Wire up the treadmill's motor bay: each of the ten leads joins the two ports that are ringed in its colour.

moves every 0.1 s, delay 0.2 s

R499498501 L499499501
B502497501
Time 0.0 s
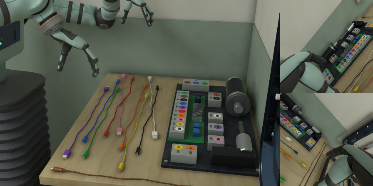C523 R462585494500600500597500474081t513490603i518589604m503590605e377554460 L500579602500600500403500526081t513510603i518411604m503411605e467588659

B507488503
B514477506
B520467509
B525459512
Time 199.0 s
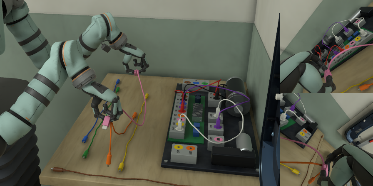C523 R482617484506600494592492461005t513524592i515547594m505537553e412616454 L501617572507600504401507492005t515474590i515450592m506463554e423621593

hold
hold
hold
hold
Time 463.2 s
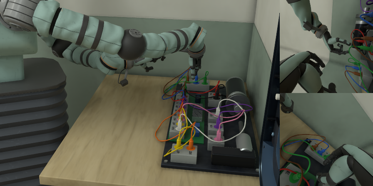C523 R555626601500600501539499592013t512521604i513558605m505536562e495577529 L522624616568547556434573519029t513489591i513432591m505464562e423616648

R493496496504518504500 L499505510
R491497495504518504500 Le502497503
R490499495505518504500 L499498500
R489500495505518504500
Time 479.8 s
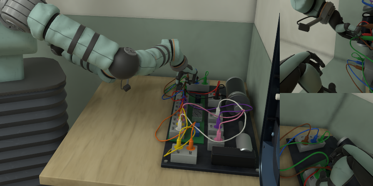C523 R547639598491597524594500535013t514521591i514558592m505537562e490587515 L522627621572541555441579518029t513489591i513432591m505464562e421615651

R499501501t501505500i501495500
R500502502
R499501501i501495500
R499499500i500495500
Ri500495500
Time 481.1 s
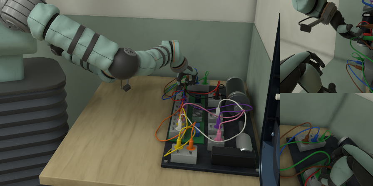C523 R547640598491597524594500535000t515530590i516547592m505536561e490588516 L522627621572541555441579518029t513489591i513432591m505464562e421615651

Rm500500497
R498500500t500504498i500494497
R498503500t500504499i501496498m500500497
R498505500t500503499
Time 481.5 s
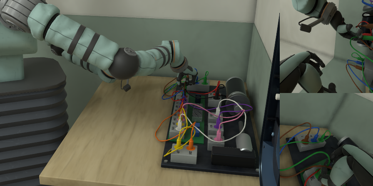C523 R547640598491597524594500535000t515529590i516546591m505537557e490588516 L522627621572541555441579518029t513489591i513432591m505464562e421615651

R498507500t500502500i501497499m500501498
R499509500i500498499m500501500
R499509500i500497499m500500501
R499509500t499504500i500495499
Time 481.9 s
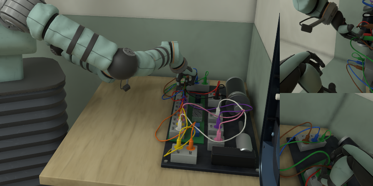C523 R547641598491597525594500535000t515529589i516546591m505537555e490588517 L522627621573541555442579518029t513489591i513432591m505464562e421615651

Rt500507498i501493497m500500499
Rt501511496i502489495
Rt501512496m500500498
Rt501513495i502488494m500500498
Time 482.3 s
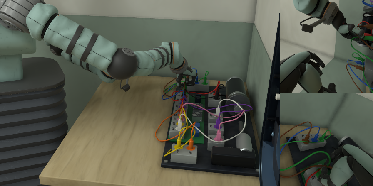C523 R547641598491597525594500535000t515529589i516546590m505537555e490588517 L522627621573541555442579518029t513489591i513432591m505464562e422615651

Ri502487494
R498508500i502488494m500501499
R498504500t500506499i501495498m500500501
R498501500t498494503i498510501m500500505
R498499500t497484502i497520501m500498507
R498498500t497483503i496522501m500499507
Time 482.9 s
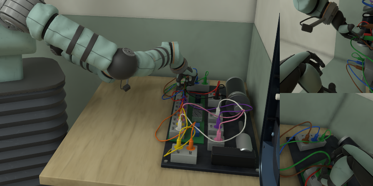C523 R547641598491597524594500535000t516529589i517546591m505537554e490588517 L522627621572541555441579518029t513489591i513432591m505464562e422615651

R498497500t498484502i498514500m500500505
Rt500494499i499505499
hold
R499497500
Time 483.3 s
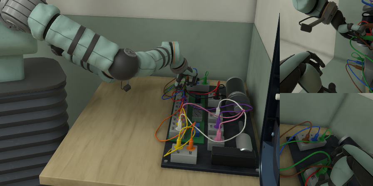C523 R547641598491597524594500535027t513512592i513567591m505536562e490588516 L522627621572541555441579518029t513489591i513432591m505464562e421615651

R499494500
R499490500
R498486501
R498484501
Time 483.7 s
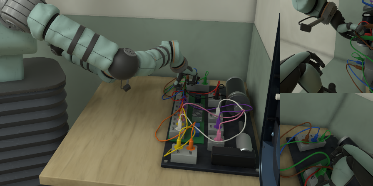C523 R547639598491597524594500535028t513512590i513567591m505537562e490587516 L522627621572541555441579518029t513489591i513432591m505464562e421615651

R499482500
R498479499
R494472497499500497500
R488468494497501495500
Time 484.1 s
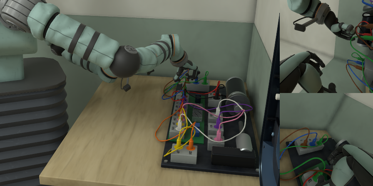C523 R547632598491597524594500534028t513512590i513567591m505537562e492584514 L522627621572541555441579518029t513489591i513432591m505464562e421615651

R479471488494502491500
R472476484492503488500e499493481
R466479481491504486500e498495481
R462480478490503486500
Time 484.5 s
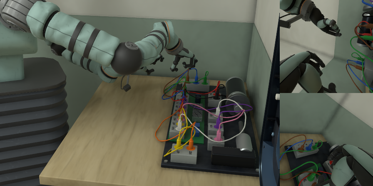C523 R541620594502598518594492533028t513512590i513567591m505537562e492581506 L522627621572541555441579518029t513489591i513432591m505464562e421615651

R460482477490503486500
R461483477490504486500
R464485479490504486500
R469489483490503487500
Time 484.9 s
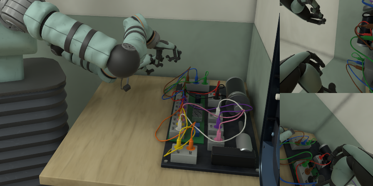C523 R526612584524597505592475530028t513512590i513567591m505537562e490581499 L522627621572541555441579518029t513489591i513432591m505464562e421615651

R476492488490503487500
R484495493491503487500e496514510
R491497497494503492500e498508508
R496498500497501497500e500503504
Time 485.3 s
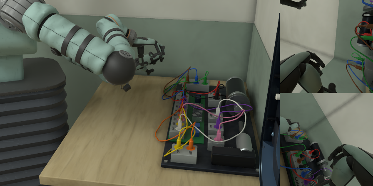C523 R515607576544589490587461530028t513512590i513567591m505537562e487587500 L522627621572541555441579518029t513489591i513432591m505464562e421615651

hold
R499499500
hold
hold
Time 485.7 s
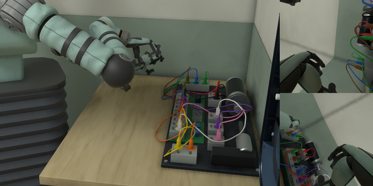C523 R514607575548587486585458530028t513512590i513567591m505537562e487588502 L522627621572541555441579518029t513489591i513432591m505464562e421615651

hold
hold
hold
hold
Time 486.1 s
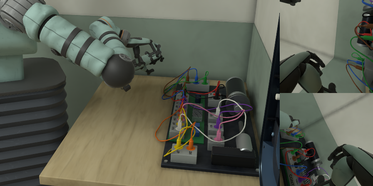C523 R514607575548587486585458530028t513512590i513567591m505537562e487588502 L522627621572541555441579518029t513489591i513432591m505464562e421615651

hold
hold
hold
hold
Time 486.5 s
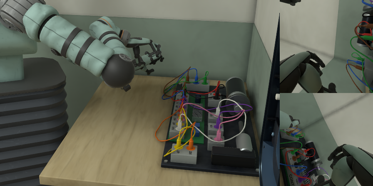C523 R514607575548587486585458530028t513512590i513567591m505537562e487588502 L522627621572541555441579518029t513489591i513432591m505464562e421615651

done
